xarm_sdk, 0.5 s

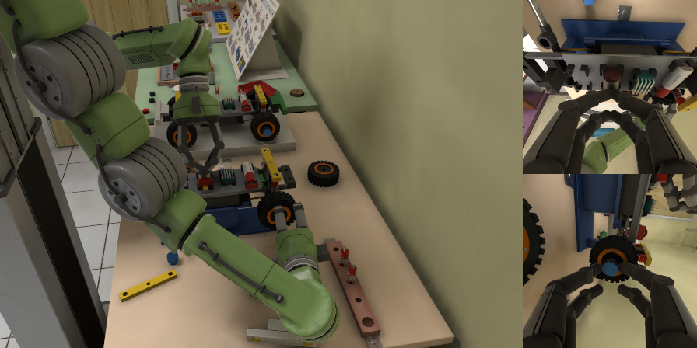R 444 -183 94, 11 98 -18, -13 20 97, 22, tips 18 -18 146, 18 20 146, -18 19 146, -18 -19 147. L 285 -80 173, 1 -57 -82, 100 1 0, 0, tips 18 7 147, 18 -4 144, -18 -5 147, -18 7 147. Base. Camera 281 -809 670, 14 80 -58, 99 -17 0
right.set_servo_cartesian([443.9, -182.6, 94.5, 100.6, 8.9, 175.1])
right.set_gripper_position(151)
right.move_thumb(18.0, -18.3, 146.3)
right.move_index(18.4, 20.1, 146.4)
right.move_middle(-18.4, 18.9, 146.1)
right.move_ring(-18.4, -18.5, 146.6)
left.set_servo_cartesian([285.1, -79.7, 173.0, 179.7, 34.6, 90.2])
left.set_gripper_position(0)
left.move_thumb(18.2, 7.4, 146.7)
left.move_index(18.4, -4.2, 144.0)
left.move_middle(-18.4, -4.5, 147.3)
left.move_ring(-18.4, 6.9, 147.1)
base.move(0.0, 0.0, 0.0)

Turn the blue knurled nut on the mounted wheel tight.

right.set_servo_cartesian([443.8, -182.3, 97.2, 101.0, 18.4, 176.2])
right.set_gripper_position(23)
right.move_thumb(18.1, -5.2, 141.3)
right.move_index(18.4, 2.1, 139.8)
right.move_middle(-18.4, 0.8, 140.0)
right.move_ring(-18.4, 0.9, 139.5)
left.set_servo_cartesian([285.4, -79.0, 161.9, 180.0, 34.4, 90.2])
left.move_thumb(18.5, 2.0, 143.7)
left.move_index(18.4, 3.4, 142.6)
left.move_middle(-18.4, 5.6, 142.5)
left.move_ring(-18.4, -3.3, 142.2)
